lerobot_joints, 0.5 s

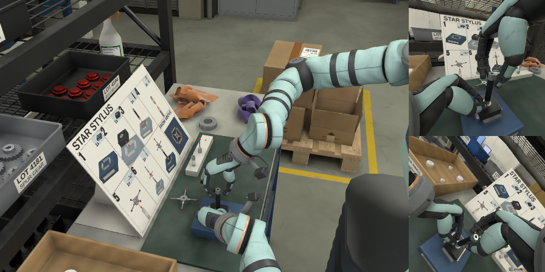R joints 64 32 -69 108 65 -102 110, 454 -11 985, 0 0 -100, 99 14 -1, 18, tips 12 24 104, 20 55 106, 5 55 106. L joints 33 37 -54 104 32 -42 101, 455 6 927, 1 -75 -67, -100 -1 0, 0, tips 15 -32 104, 14 -45 104, 5 -37 60. Torso joints 340. Base. Camera 284 649 1649, 24 -77 -59, -96 -28 -2
{"right_j1.pos": 64.1, "right_j2.pos": 31.7, "right_j3.pos": -68.7, "right_j4.pos": 108.3, "right_j5.pos": 64.5, "right_j6.pos": -102.5, "right_j7.pos": 110.1, "right_grip.pos": 22, "right_thumb_x.pos": 12.3, "right_thumb_y.pos": 24.3, "right_thumb_z.pos": 104.4, "right_index_x.pos": 20.0, "right_index_y.pos": 54.5, "right_index_z.pos": 105.5, "right_middle_x.pos": 5.3, "right_middle_y.pos": 54.6, "right_middle_z.pos": 105.6, "left_j1.pos": 33.0, "left_j2.pos": 36.7, "left_j3.pos": -54.5, "left_j4.pos": 104.4, "left_j5.pos": 32.4, "left_j6.pos": -41.7, "left_j7.pos": 101.3, "left_grip.pos": 0, "left_thumb_x.pos": 14.7, "left_thumb_y.pos": -31.8, "left_thumb_z.pos": 103.8, "left_index_x.pos": 13.9, "left_index_y.pos": -45.0, "left_index_z.pos": 104.5, "left_middle_x.pos": 5.4, "left_middle_y.pos": -37.0, "left_middle_z.pos": 60.4, "t1.pos": 340.5, "forward.pos": 0.0, "left.pos": 0.0, "turn_left.pos": 0.0}

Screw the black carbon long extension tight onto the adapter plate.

{"right_j1.pos": 65.7, "right_j2.pos": 41.0, "right_j3.pos": -67.8, "right_j4.pos": 98.4, "right_j5.pos": 90.9, "right_j6.pos": -59.6, "right_j7.pos": 13.9, "right_grip.pos": 22, "right_thumb_x.pos": 12.5, "right_thumb_y.pos": 24.4, "right_thumb_z.pos": 104.5, "right_index_x.pos": 20.4, "right_index_y.pos": 55.0, "right_index_z.pos": 105.5, "right_middle_x.pos": 5.3, "right_middle_y.pos": 55.3, "right_middle_z.pos": 105.5, "left_j1.pos": 33.0, "left_j2.pos": 36.6, "left_j3.pos": -54.6, "left_j4.pos": 104.0, "left_j5.pos": 32.3, "left_j6.pos": -41.6, "left_j7.pos": 101.2, "left_grip.pos": 0, "left_thumb_x.pos": 13.1, "left_thumb_y.pos": -31.1, "left_thumb_z.pos": 104.0, "left_index_x.pos": 13.6, "left_index_y.pos": -47.3, "left_index_z.pos": 105.4, "left_middle_x.pos": 5.4, "left_middle_y.pos": -37.0, "left_middle_z.pos": 60.6, "t1.pos": 340.4, "forward.pos": 0.1, "left.pos": 0.2, "turn_left.pos": 0.0}
